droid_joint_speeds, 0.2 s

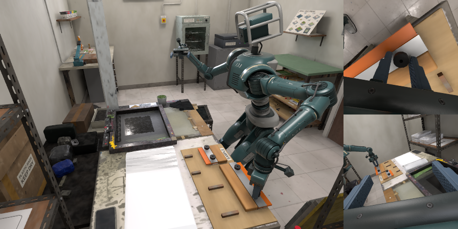R joints 45 41 -1 91 -55 88 -42, 467 -229 375, 7 100 -7, 100 -8 -5, 110. L joints 68 122 -98 94 100 -63 -63, 130 658 47, 0 0 -100, 53 85 0, 32. Torso joints 364. Base. Camera 406 1254 701, 7 -88 -47, -100 -7 -2

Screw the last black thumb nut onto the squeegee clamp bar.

[0.00, 0.00, 0.00, 0.00, 0.00, 0.00, 0.00, 0.00, -0.15, -0.02, 0.05, -0.01, 0.10, 0.08, 2.19, 0.71, 0.000, 0.000, 0.000, 0.00]
